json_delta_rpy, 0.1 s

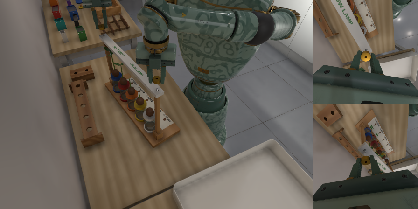R 391 -403 355, 26 22 -94, -65 76 0, 25. L 556 -29 357, 0 0 -100, -43 90 0, 27. Base. Camera 984 238 821, -55 -35 -76, -52 85 -1

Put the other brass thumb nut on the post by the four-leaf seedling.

{"right": {"position": {"x": 0.0, "y": 0.3, "z": -0.8}, "grip": 0.14}, "left": {"position": {"x": -0.1, "y": -0.1, "z": -0.3}, "grip": 0.17}}
